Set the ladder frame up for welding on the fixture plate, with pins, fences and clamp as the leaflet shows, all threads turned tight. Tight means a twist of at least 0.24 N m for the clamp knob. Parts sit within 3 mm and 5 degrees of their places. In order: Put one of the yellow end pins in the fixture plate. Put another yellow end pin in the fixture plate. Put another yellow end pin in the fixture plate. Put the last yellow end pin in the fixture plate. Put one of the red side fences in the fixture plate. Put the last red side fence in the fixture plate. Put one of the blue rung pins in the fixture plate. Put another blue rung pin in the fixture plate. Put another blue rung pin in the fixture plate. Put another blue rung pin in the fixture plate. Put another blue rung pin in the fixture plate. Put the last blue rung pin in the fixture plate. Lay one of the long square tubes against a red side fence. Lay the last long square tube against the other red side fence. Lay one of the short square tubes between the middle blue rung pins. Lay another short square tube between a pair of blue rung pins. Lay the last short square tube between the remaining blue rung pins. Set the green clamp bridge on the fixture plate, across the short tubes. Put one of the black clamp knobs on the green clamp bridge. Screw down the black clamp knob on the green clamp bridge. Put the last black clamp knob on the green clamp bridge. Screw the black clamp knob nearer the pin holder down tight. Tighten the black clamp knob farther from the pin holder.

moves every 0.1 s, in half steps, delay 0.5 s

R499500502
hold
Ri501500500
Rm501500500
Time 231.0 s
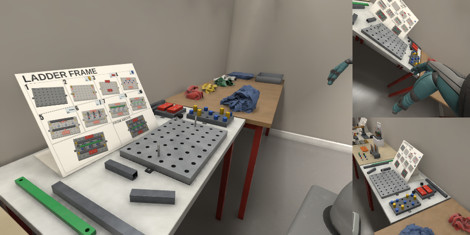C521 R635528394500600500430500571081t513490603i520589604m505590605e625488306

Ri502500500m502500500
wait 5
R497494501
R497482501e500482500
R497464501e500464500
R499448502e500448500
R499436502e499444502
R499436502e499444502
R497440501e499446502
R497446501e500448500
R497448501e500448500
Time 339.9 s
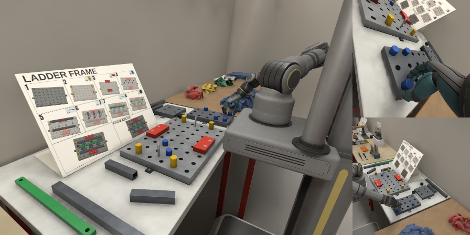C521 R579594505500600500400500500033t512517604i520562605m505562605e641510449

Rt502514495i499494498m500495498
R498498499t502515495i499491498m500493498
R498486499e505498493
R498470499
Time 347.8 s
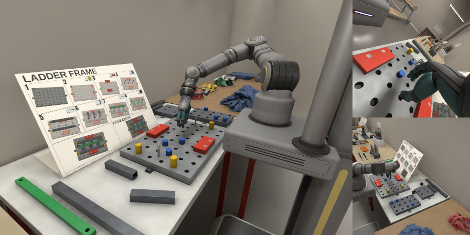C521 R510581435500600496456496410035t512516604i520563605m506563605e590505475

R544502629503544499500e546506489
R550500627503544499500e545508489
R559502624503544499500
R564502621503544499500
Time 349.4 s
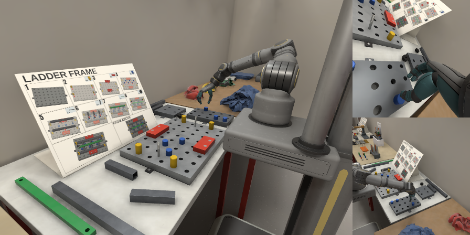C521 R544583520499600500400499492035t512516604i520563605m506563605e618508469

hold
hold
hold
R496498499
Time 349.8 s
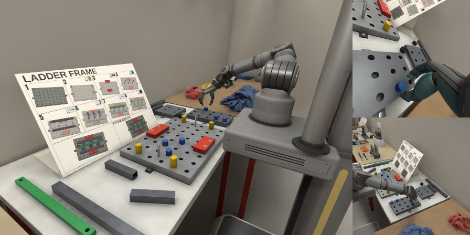C521 R547587524500600500400500499035t512516604i520563605m506563605e618511470

hold
hold
R498500499
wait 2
R500514500500502500500
R500528500
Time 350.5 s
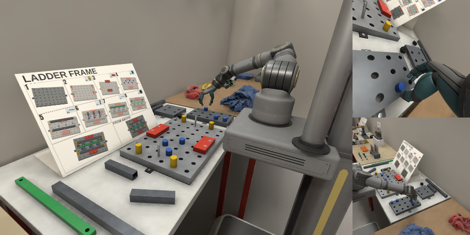C521 R547587523500600500400500499035t512516604i520563605m506563605e618511470

R500538500
R500538500
R498528499
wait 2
R500500500t501502501i500497500m500498501
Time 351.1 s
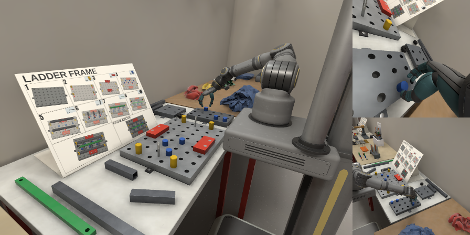C521 R547590523500600500400500500035t512516604i520563605m506563605e618512470

Rt501508501i500491500m500492501
Rt500511500i500488500m500488500
Rt500512500i500489500m500488500
Rt500505499i500498499m500497499
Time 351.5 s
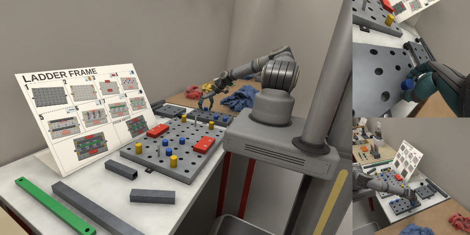C521 R547594523500600500400500500035t512516604i520563605m506563605e617515471

Rt501510497i499497498m500498498
Rt502516494i499494497m499495496
hold
R498496499t501515495i499491498m499491497
R498486499
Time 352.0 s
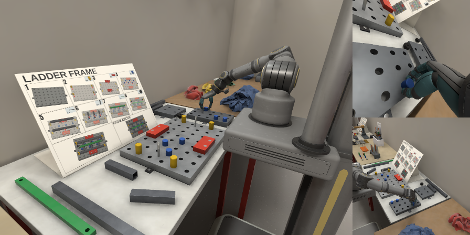C521 R547594523500600500400500500019t513523605i520554606m506554606e618515471

R498472499m500492497
R500452500
R497438497500498500500
R487434476500490500500
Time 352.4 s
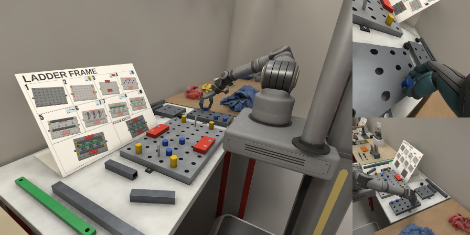C521 R547595523500600500400500500017t513525604i520555605m505555605e618515471

R475444452500482500500
R459464419500472500500
R448484398500464500500
R441496383500460500500e497488497
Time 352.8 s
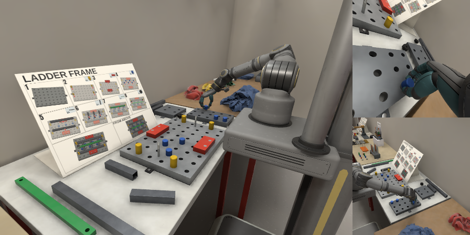C521 R547591523500600500400500500017t513525604i520554605m505554605e618512470

R440500378498460499500
R438500377498460499500
R438502377498460499500
R438502377499458502500
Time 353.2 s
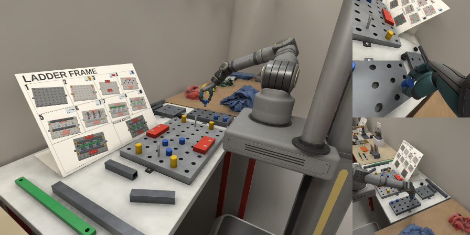C521 R544581516500600500400500491017t513525604i520554605m505554605e619506468

R438502377499458502500
R440500378499460502500
R438500377500460500500
R440500378498460499500
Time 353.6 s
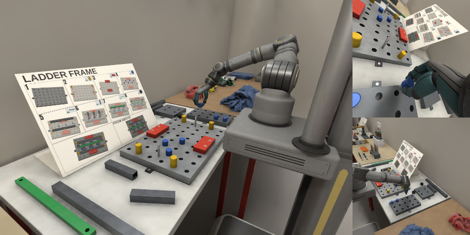C521 R534581496500600500405500468017t513525604i520554605m505554605e617503468

R438500377498460499500
R440500378498460499500e421506518
R441502381500460500500e415510516
R447510393500462500500
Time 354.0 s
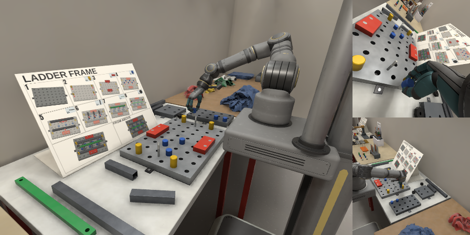C521 R523581475500600501416500446017t513525604i520554605m505554605e611501470

R456518411499466502500
R471524440499476502500
R484526467499486502500
R494520487500494500500
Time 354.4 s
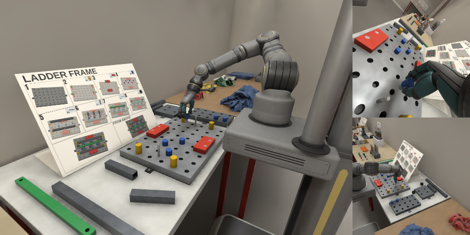C521 R513581453500600500431500427017t513525604i520554605m505554605e598500473

hold
hold
Ri498491497
hold
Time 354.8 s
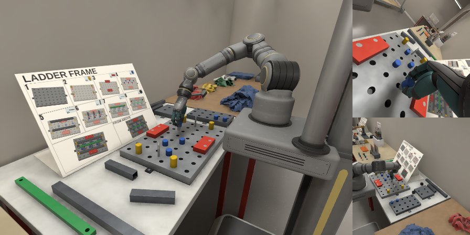C521 R504584437500600500448500415017t513525604i520554605m505554605e585503475

hold
hold
R499498502
R501498503
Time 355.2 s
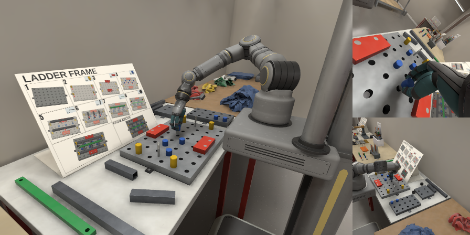C521 R504587435500600500450500413017t513525604i520554605m505554605e582505475

hold
hold
hold
R499502502496500499500
R499508502494500498500
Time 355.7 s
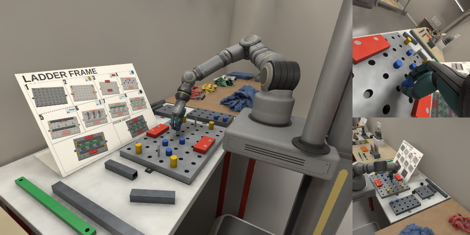C521 R504587435500600500450500413017t513525604i520554605m505554605e582505475

R499516502494500498500
R499522502
R499522502
R499516502
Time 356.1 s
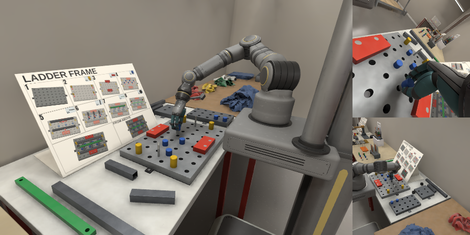C521 R504587436500600500450500413017t513525604i520554605m505554605e583504475

hold
R500502500
hold
Rt500515496m500493498
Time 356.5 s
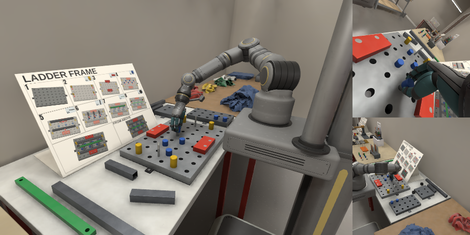C521 R504590436501600497450498413017t513525604i520554605m505554605e582507476

hold
R500500500
R500506500
R500514500
R500516500
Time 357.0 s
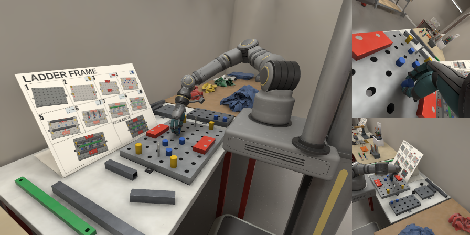C521 R504591436501600497450498413017t513525604i520554605m505554605e581508476

R499514502t501512497i499493498m500495498
R499508502t500504499i500498499m500498499
Rt500499500i500501500m500501500
Rt500499500i500501500
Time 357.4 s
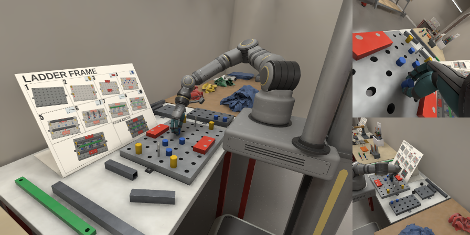C521 R504592436501600497450498413017t512524604i520554605m505554606e581508476

Rt500498500i500502500m500502500
Rt500498500i500502500m500503500
R500500500t500494500i500506500m500506500
Rt500493500i500507500m500507500
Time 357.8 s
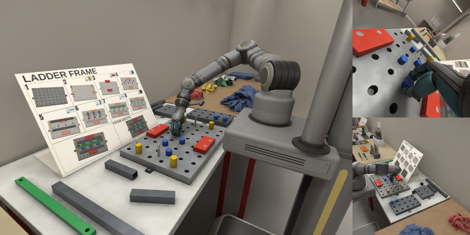C521 R504594436501600497450498413019t512524605i520555605m505555606e581510476

Rt501494500
Rt501497500i500503500
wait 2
R500498500
R500488500
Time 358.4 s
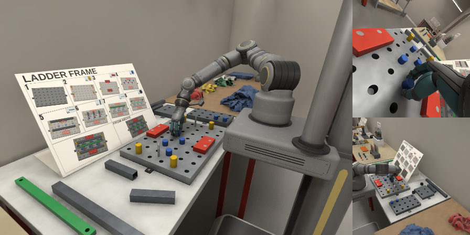C521 R504594436501600497450498413029t512518605i520560605m505561606e580510476

R501476503
R504454508
R508440520500502500500
R524446551500510500500
R539466586500520500500
R551486610500524500500
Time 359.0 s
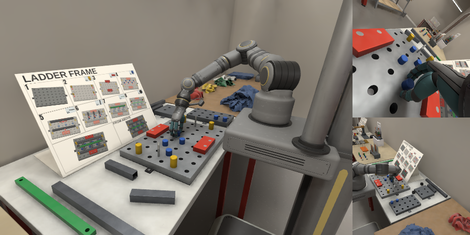C521 R504594436501600497450498413035t513515605i520563605m505564606e581510476

R555494618500524500500
R561496614502524501500e580508491
R568496610503524499500
R580498602503524499500
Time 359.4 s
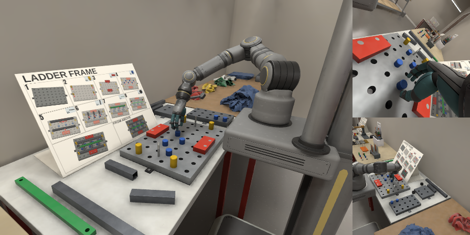C521 R505585439501600498449498414035t513515605i520563605m505564606e585505475

R589498594503524499500
R600498581501524498500
R606496573503524499500
R611496564501524498500
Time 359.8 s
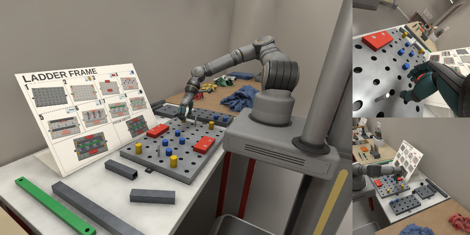C521 R514583458500600498437498423035t513515605i520563605m505564606e599505474

R613498558502524501500e578500450
R605506551500522500500e568506454
R589516541500520500500e552510463
R558524528501514498500e529510479
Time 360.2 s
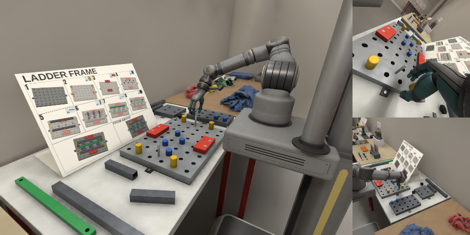C521 R529583475500600499426499433035t513515605i520563605m505564606e614505470

R529528515501508498500
R509520505501504498500
R501510503
hold
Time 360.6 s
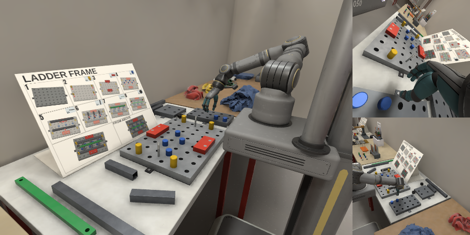C521 R548583485499600500417499444035t513515605i520563605m505564606e627505462

hold
hold
R498514499
R498528499
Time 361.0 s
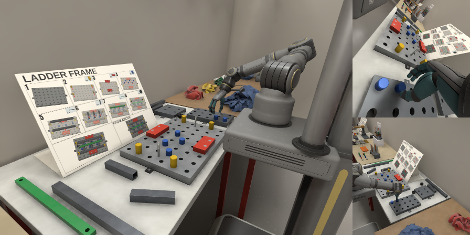C521 R556587489500600500414499450035t513515605i520563605m505564606e631507459

R498538499
R497538501
R498526499
hold
hold
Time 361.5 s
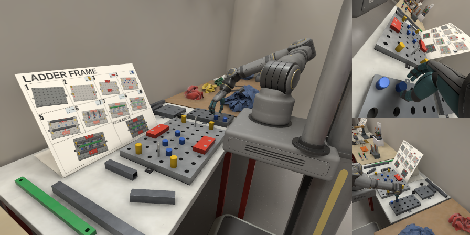C521 R556588489500600500414500450035t513515605i520563605m505564606e631507460

Rt500504500i500497500m500496500
Rt500510500i500492500m500491500
Rt500513500i500488500m500487500
Rt500509500m500491500
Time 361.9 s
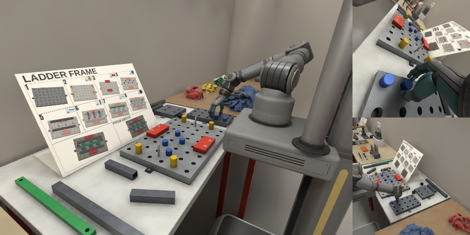C521 R556594489500600500414500450035t513515605i520563605m505564606e630510461

Rt500504499i500499500m500498499
Rt501509496i499498498m500497497
Rt502516494i499495497m500494496
hold
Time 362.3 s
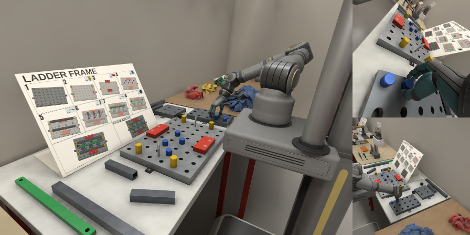C521 R556594489500600500414500450025t513521605i520559605m505558606e630510461

Ri499492498m499492497
R498488499t501514496
R498474499
R500450500
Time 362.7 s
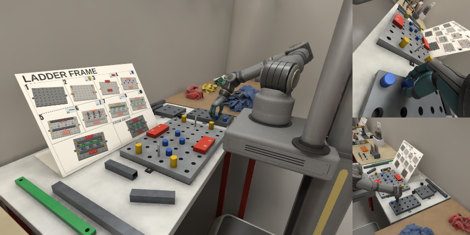C521 R556594489500600500414500450018t513524604i520555605m506555605e630510461

R496436499500498500500
R487434484500490500500
R473446464500482500500
R451468435500470500500
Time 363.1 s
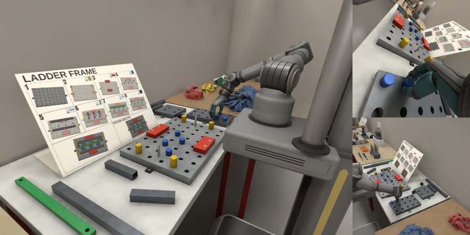C521 R556593489500600500414500450017t513525604i520555605m505555605e630510461

R433486414500460500500e470494523
R423498397500454500500
R418500391500452500500
R419502390500452500500
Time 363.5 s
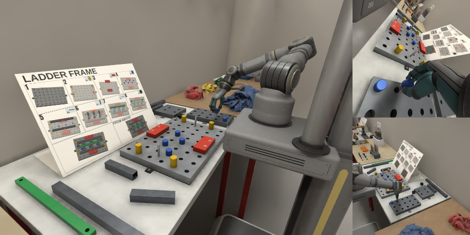C521 R555583488500600500415500447017t513525604i520555605m505554605e631505459

R420502388498452499500
R420502388498452499500
R421502390497454501500
R431510404499458502500e406518536
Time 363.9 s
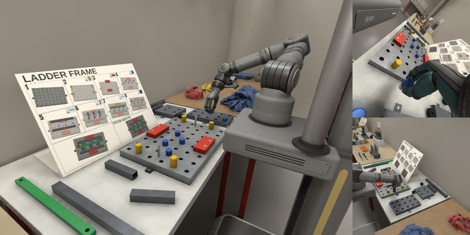C521 R544581473500600500429500429017t513525604i520555605m505554605e626502462

R443518422499462502500e417522529
R465526451500472500500e437526522
R480526473500482500500
R493520491
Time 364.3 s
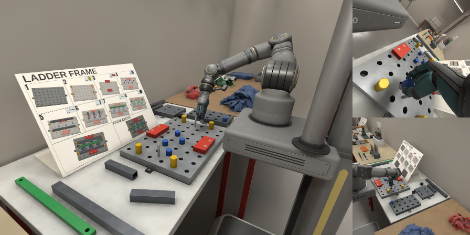C521 R531581454501600500453501412017t513525604i520555605m505554605e613502469

hold
hold
hold
R499502502498500499500
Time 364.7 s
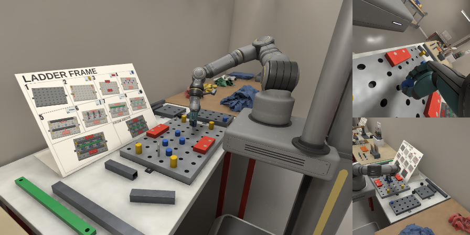C521 R521585441500600500472500404017t513525604i520555605m505554605e597505475

R499506504495500496500
R499516504t500514496
R499522502
R500520500
R499514502
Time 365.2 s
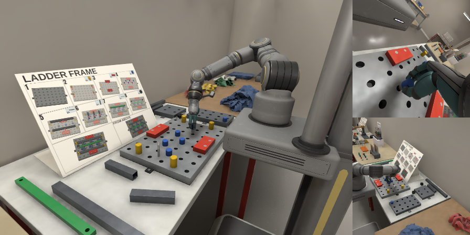C521 R521587440500600500474500403017t513525604i520555605m505554605e595507476

R499506502
hold
R500500500
hold
